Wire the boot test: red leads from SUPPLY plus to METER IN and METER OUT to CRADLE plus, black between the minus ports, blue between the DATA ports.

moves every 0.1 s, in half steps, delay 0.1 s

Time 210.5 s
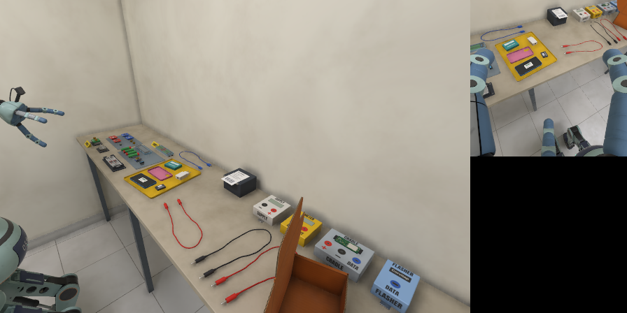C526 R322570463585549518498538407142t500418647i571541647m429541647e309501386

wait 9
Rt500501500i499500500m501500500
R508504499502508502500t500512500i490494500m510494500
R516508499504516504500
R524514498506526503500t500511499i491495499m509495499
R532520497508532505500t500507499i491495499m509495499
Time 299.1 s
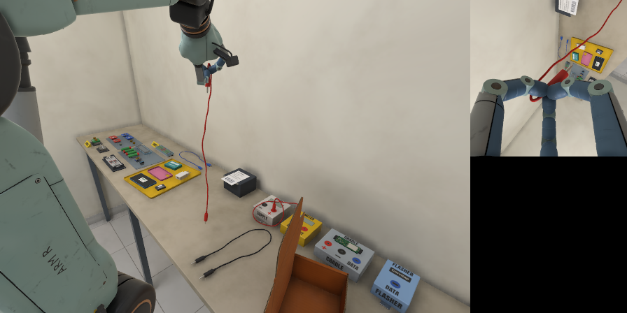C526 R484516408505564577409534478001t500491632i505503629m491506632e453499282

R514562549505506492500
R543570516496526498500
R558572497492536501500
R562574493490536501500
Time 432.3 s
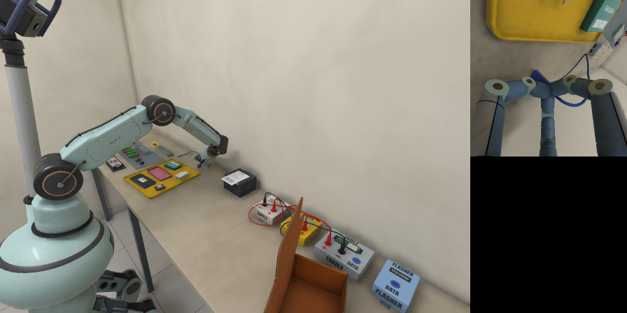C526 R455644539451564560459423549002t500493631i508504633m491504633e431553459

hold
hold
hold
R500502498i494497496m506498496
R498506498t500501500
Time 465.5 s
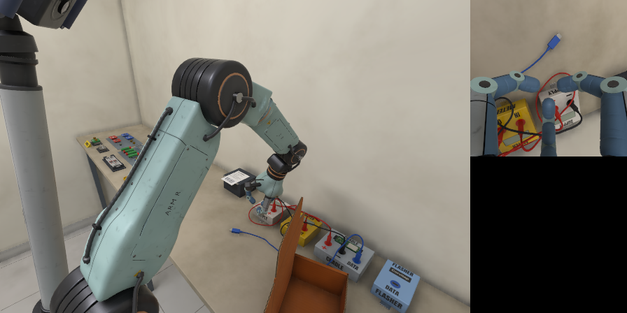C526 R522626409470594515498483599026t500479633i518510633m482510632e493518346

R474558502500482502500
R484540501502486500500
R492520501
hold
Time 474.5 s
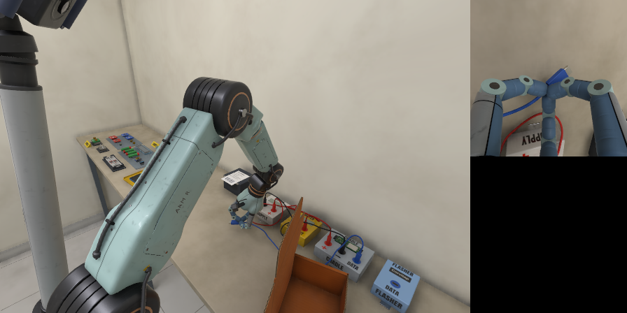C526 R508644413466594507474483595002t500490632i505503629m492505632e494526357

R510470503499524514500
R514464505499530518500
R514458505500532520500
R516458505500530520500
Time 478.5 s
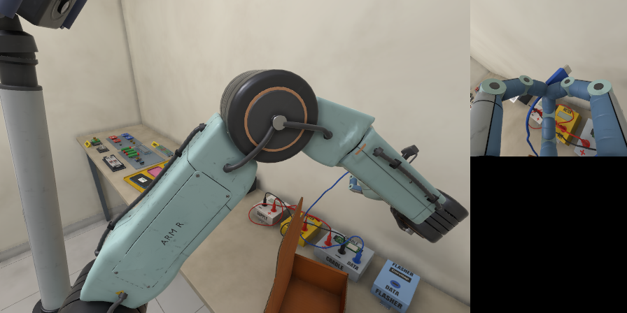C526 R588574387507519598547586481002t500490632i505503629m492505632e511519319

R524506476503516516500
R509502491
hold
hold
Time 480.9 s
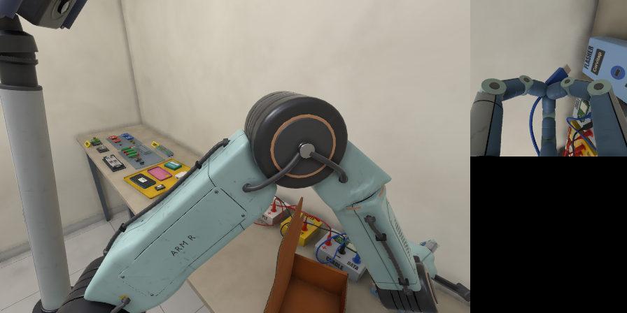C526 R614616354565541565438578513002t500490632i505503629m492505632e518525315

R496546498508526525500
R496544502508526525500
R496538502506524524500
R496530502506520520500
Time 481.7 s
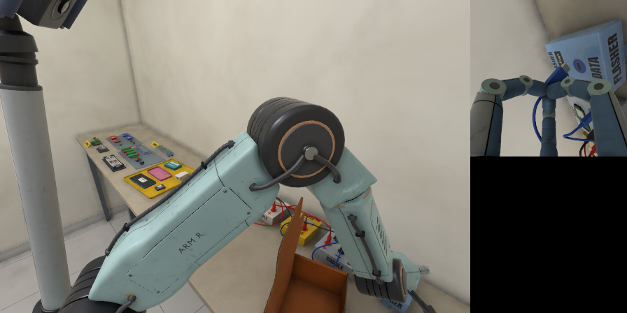C526 R613631354567555550426554540002t500490632i505503629m492505632e520528321

hold
hold
hold
hold
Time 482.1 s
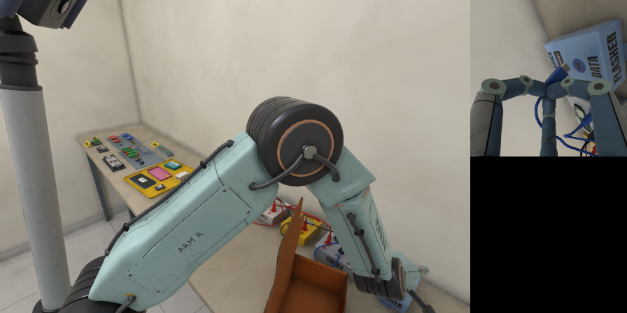C526 R613631354567555549426554540002t500490632i505503629m492505632e520527321

hold
R500502500502502502500
R498506502502504506500
R496508504503506510500
R496510504503508514500
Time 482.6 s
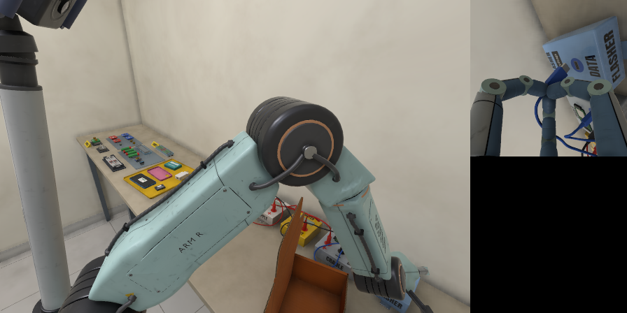C526 R612632354567556549425551542002t500490632i505503629m492505632e520528321

R498508504503508512500
R498506502503506508500
hold
hold
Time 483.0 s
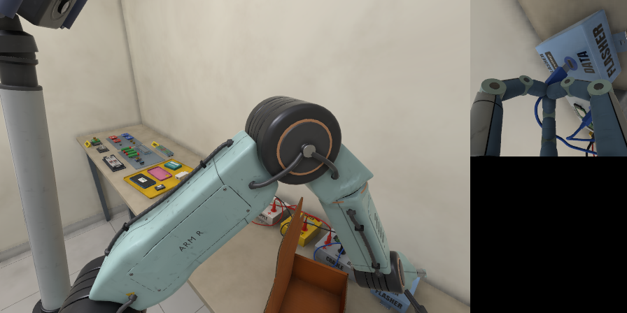C526 R612633355565560547424545547002t500490632i505503629m492505632e520528322

hold
R500500498
R498502494
R497502490
R497502488
R498502494
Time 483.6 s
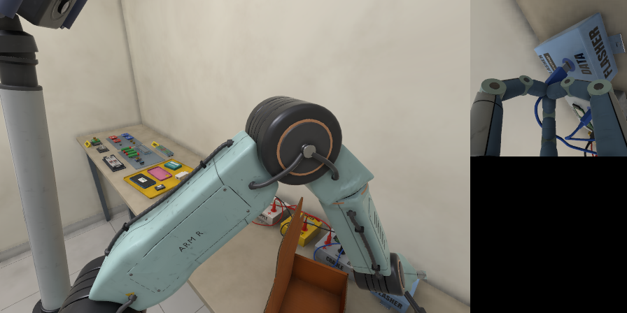C526 R612634354565560547424545547002t500490632i505503629m492505632e520527321

R500502502
R502504506
R502504506
R502504506
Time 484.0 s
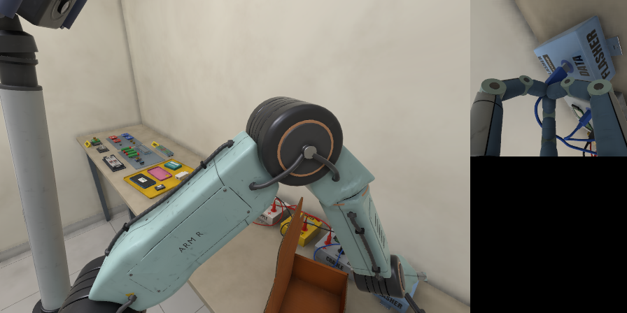C526 R612634354565560547424545547002t500490632i505503629m492505632e520528321

R502504506
R502504506
R502504506
R500504504
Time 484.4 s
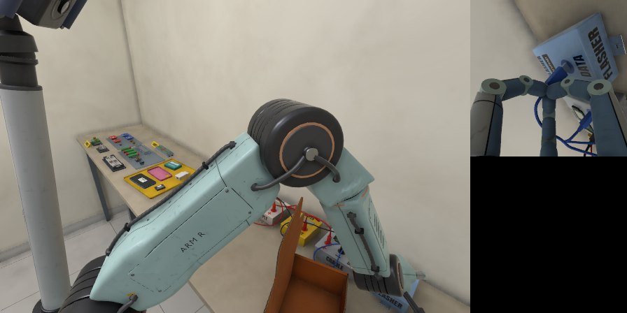C526 R612635355565560547424545547002t500490632i505503629m492505632e521529322

R500506502t500505498i497498499m506496496
R500500500t500506497i496498498m507495495
hold
Rt500506496i495498497m508495494
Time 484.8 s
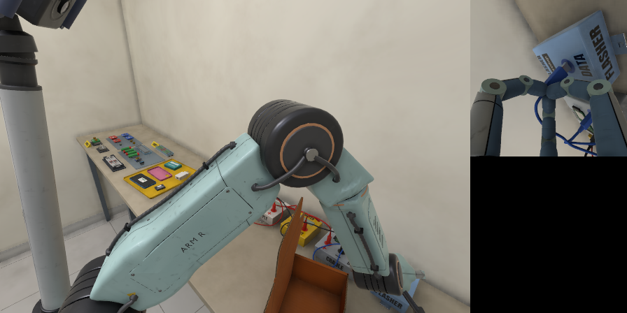C526 R612635355565560547424545547001t500490632i505503629m492505632e521529322

Ri495497497
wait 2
R500500498t500504497i497499499m506496496
R500496498
R500494496
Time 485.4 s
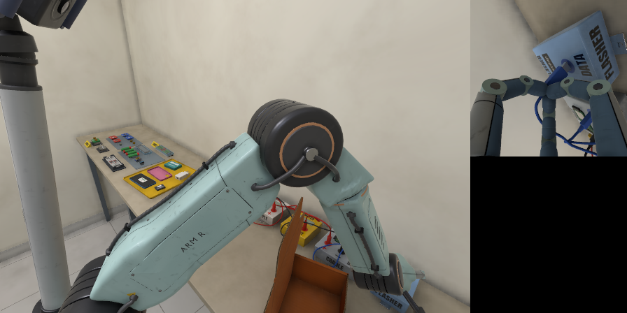C526 R612635355565560547424545547001t500490632i505503630m492505633e521529322

R497496492
R497500492
R500502498
R502504504
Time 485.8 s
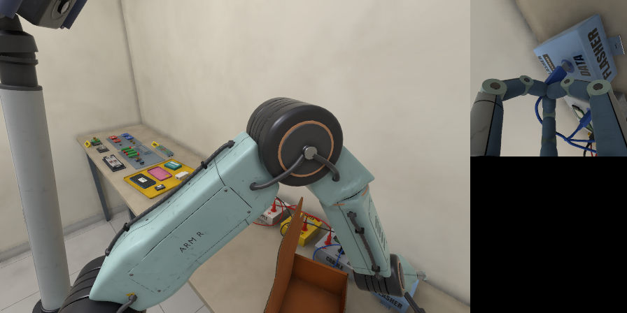C526 R612634354565560547424545547001t500490632i505503630m492505633e520528322

R502504506
R502504504
R500504504
R500506504
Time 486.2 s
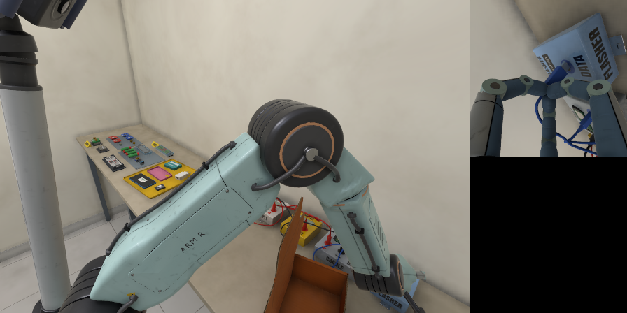C526 R612635355565560547424545547001t500490632i505503630m492505633e521529322

R500500500t500506497i496498498m507495495
Rm507495494
Rt500506496
Rt500506496i495497497m508495494
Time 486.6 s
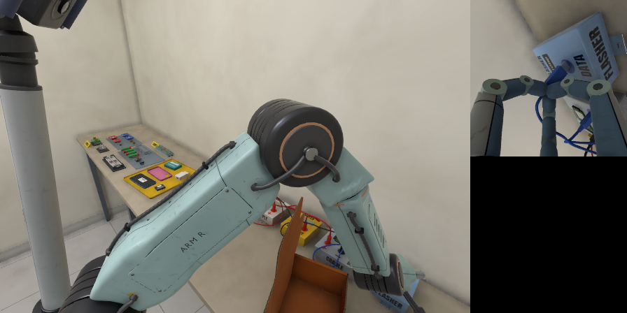C526 R612635355565560547424545547001t500490633i505503630m492506633e521529322

hold
hold
R500498502t500505497i496498498m506495495
Ri497498498
R500498504
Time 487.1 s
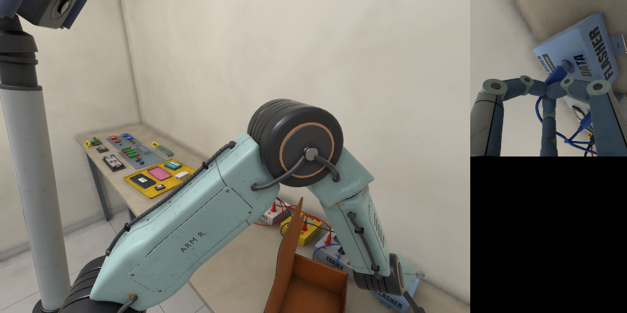C526 R612635355565560547424545547001t500490633i505503630m492506633e521529322

R498498506
hold
hold
hold
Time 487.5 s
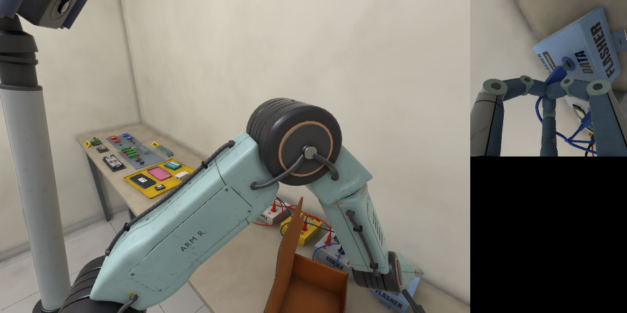C526 R612635356565560547424545547001t500490633i505503630m492506633e520528323

hold
R500502500
hold
R500502500
R500502500
R500504500
hold
R500500500
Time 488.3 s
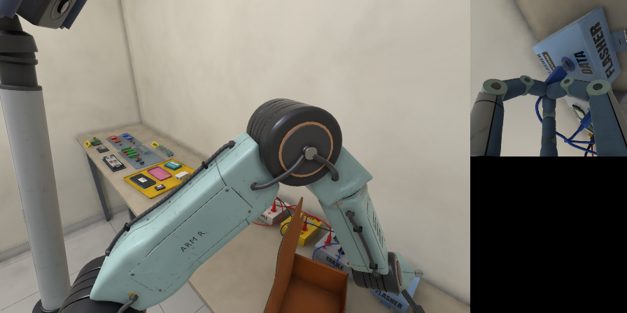C526 R612635356565560547424545547001t500490633i505503630m492505633e521529323

hold
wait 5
R500498500
hold
hold
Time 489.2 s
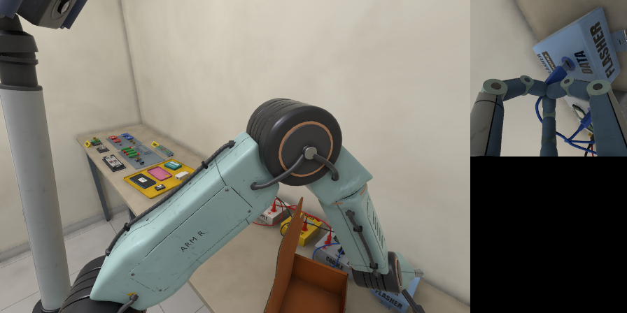C526 R612635356565560547424545547001t500490633i505503630m492505633e520528323

R500500498
R498502498
hold
R500502500
R500504500
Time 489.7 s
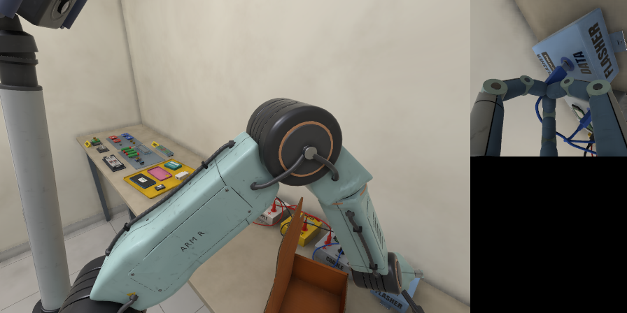C526 R612635356565560547424545547001t500490633i505503630m492505633e520528322

hold
R500502500
R500504500
hold
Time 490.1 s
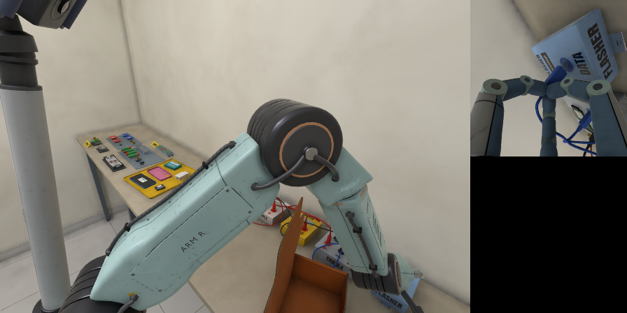C526 R612635356565560547424545547001t500490633i505503630m492505633e521529323

R500500500
hold
hold
hold
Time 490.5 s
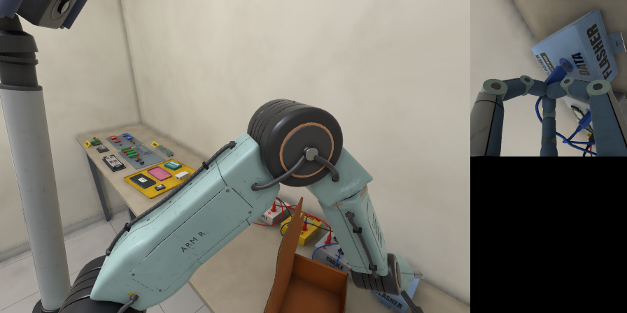C526 R612636356565560547424545547001t500490633i505503630m492506633e521529323

hold
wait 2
R502500498504500504500
R504500496513500509500
R505500494517500513500
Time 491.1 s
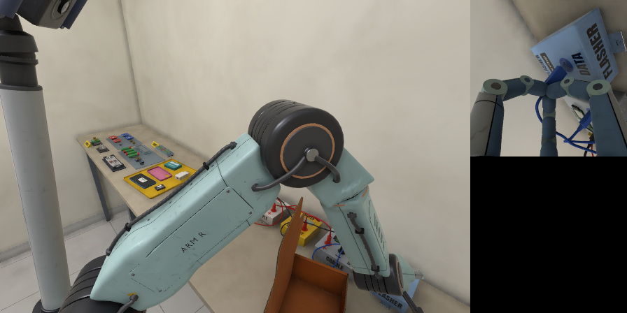C526 R612636356564560548423542548001t500490633i505503630m492506633e521529322

R505500494517500513500
R505502494515500513500
R505502494513500511500
R504504496511500507500t500506496i495497497m508495494
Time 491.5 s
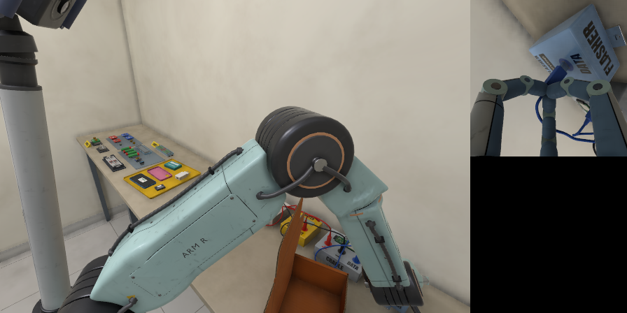C526 R613635354558560555420529553001t500490633i505503630m492506633e523531319

R502506498t500507495i494497496m509494493
R500508500
R500500500
hold
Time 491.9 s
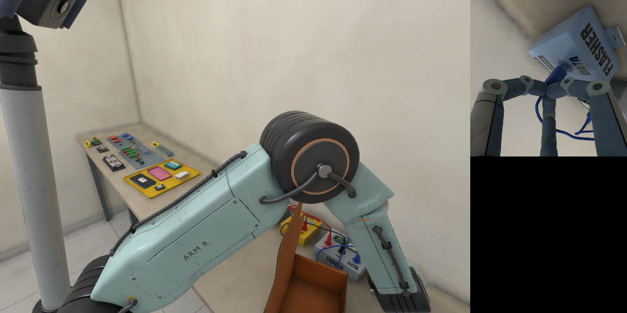C526 R613636354557559558419525554001t500490633i505503630m492506633e525532318

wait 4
Ri495497497m508494494
Rt500506496m507495494
hold
R500504500498500502500t500507495m508494493
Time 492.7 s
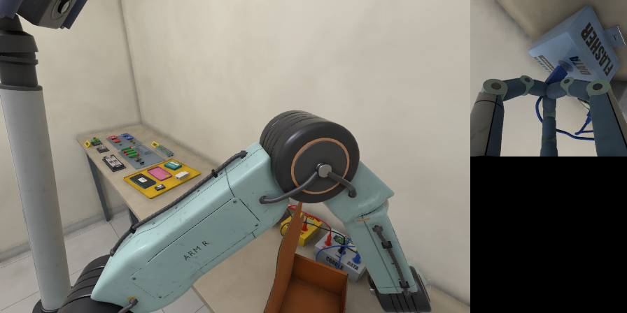C526 R613636354557559558419525554001t500490633i505503630m492506633e524532318

R500510502496500504500i494497496
R500514502494500504500m509494492
R500518500495500506500t500509494i493496495m511493491
R498522500495500506500i492495494m512492490
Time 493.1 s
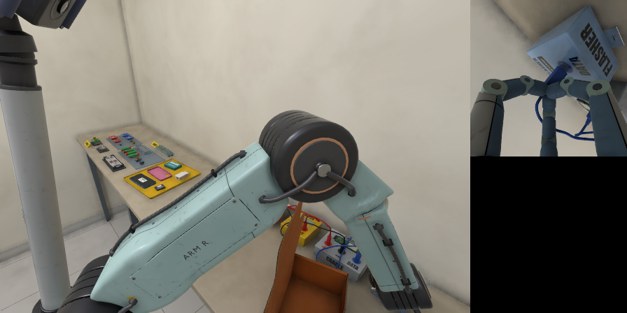C526 R613636354556561556419525553001t500490633i505503630m492505633e524532318

R498524500495500506500i491495494
R498528502495500506500t500510494
R500530502495500506500
R500532502495500506500
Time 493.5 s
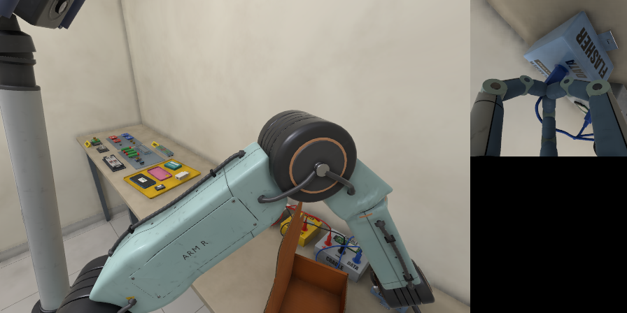C526 R613637354554564554418525552001t500490633i505502630m492505633e524532319

hold
R500524502
R500516502
R502508502500500504500
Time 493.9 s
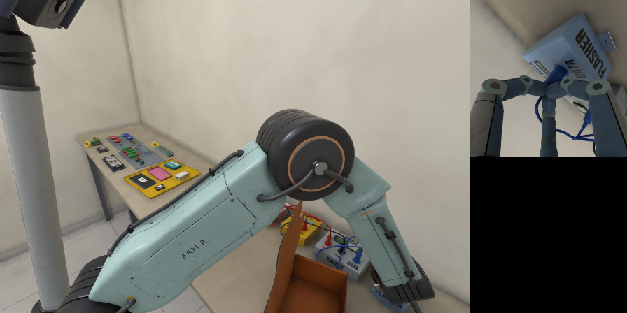C526 R613637354553566553418525551001t500490632i505502630m492505633e524532319

R502502502
R502498504
R500494504
Rt500510493
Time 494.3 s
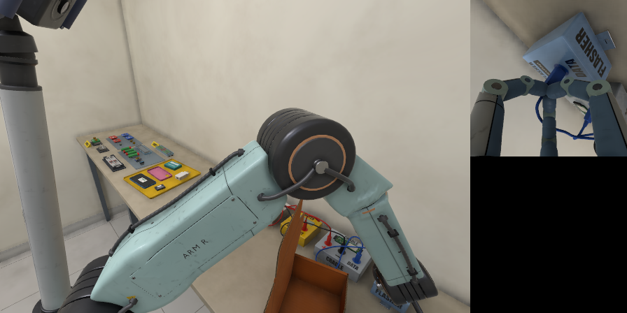C526 R613637354552567553418523552001t500491633i505503630m492506633e524531319

R500496502m512491490
hold
Ri490494493
hold
R500500502
R500504502
hold
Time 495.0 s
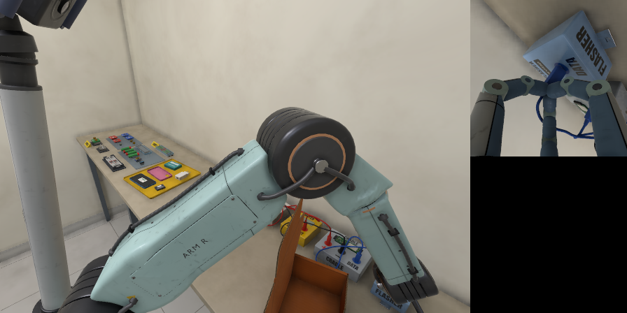C526 R613637354552567553418523552000t500491634i505503631m493506634e523531319

R500502502m512491489
R500500502t500508494i493496495m509493491
Rt500501497i500501499m502497496
Rt500495498i507504501m495501498
Rt500494499i508505502m494502499
Rt500494500m493502500
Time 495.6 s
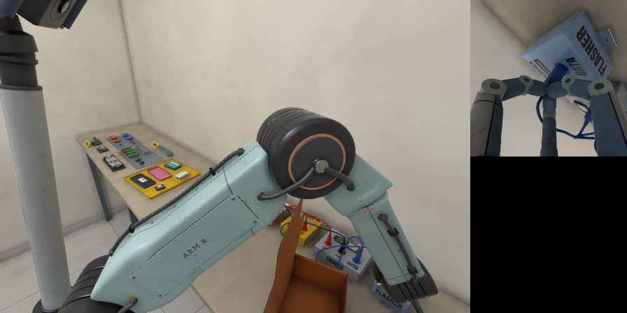C526 R613637354552567553417523551005t500488632i508504631m491506632e523531319

Rt500497501m494502501
Rm496502501
R498500498t500497500i504502500m494503500
R491490489t500490500i510506500m487507500
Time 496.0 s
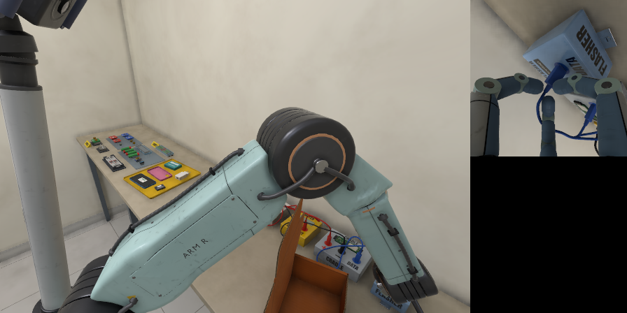C526 R613637354552567553417523551016t500484633i513507633m485508632e523531319

R482476475m487508500
R466464457m489507500
R451460440
R447452438500504498500m502499500
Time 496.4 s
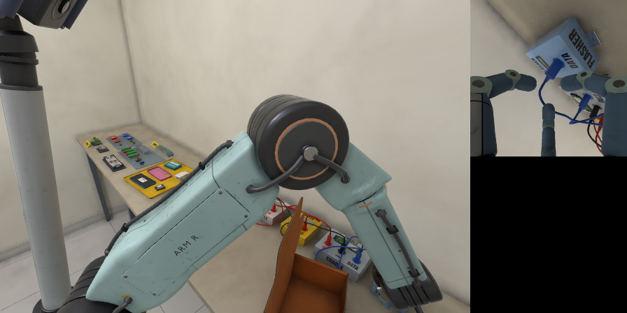C526 R607631347552567553418523552040t500474633i522513633m472516632e519526316

R451442440498508496500m505497500
R464430449495510492500m506497500
R474420456495514488500
R476416458495516488500
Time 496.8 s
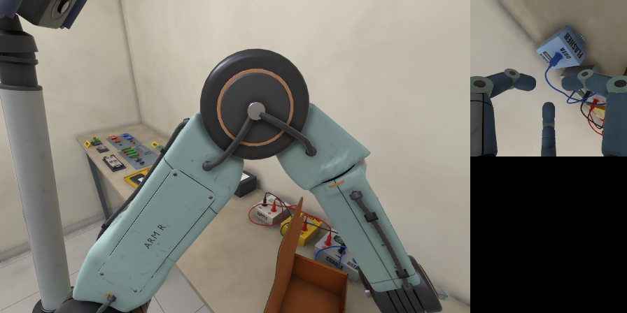C526 R598618335559565548422528556037t500474633i523513633m476514632e506514312

R478414458497516486500
R481424463497516488500
R483432467497514488500
R486448477497510490500
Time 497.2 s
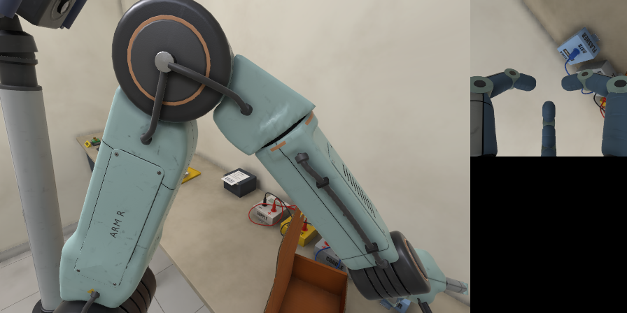C526 R593600326570560538433537564037t500474633i523513633m478513632e489505312

R491464483498508494500
R495482490
hold
hold
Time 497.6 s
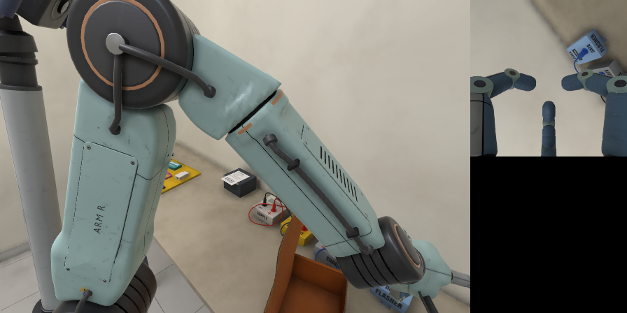C526 R591593322574558534438540567037t500474633i523513633m478513632e480502312

hold
R500500500
hold
hold
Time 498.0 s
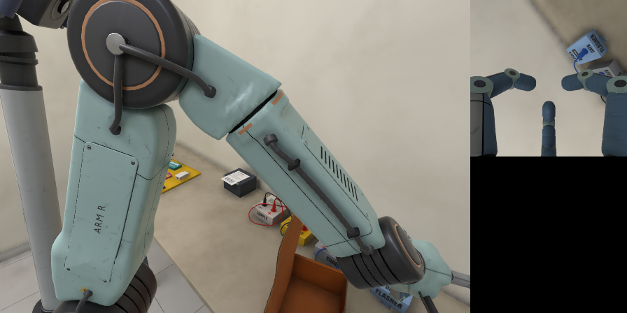C526 R591593322574558534437540567037t500474633i523513633m478513632e480502312

hold
hold
hold
hold
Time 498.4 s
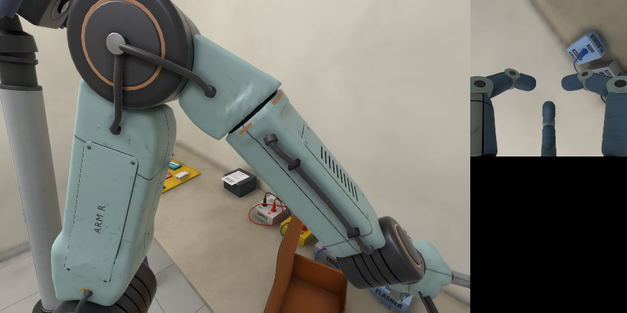C526 R591593322574558534437540567037t500474633i523513633m478513632e480502312

done
